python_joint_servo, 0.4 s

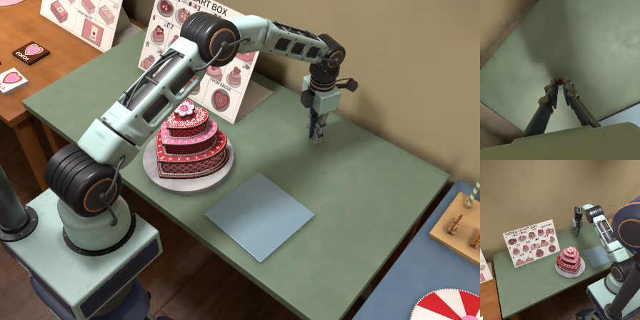R joints 3 61 -15 63 16 58 6, 662 -119 43, 0 0 -100, -43 -90 -1, 13. Torso joints 417. Base. Camera -253 -627 1074, 51 44 -74, 65 -76 -1
arm.servo_j([0.054, 1.059, -0.262, 1.097, 0.275, 1.013, 0.111])
arm.gripper.move(0.013)
torso.move(0.417)
base.move(0.000, 0.000, 0.000)

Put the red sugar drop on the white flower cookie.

arm.servo_j([-0.037, 0.812, -0.273, 1.379, 0.243, 0.985, 0.124])
arm.gripper.move(0.012)
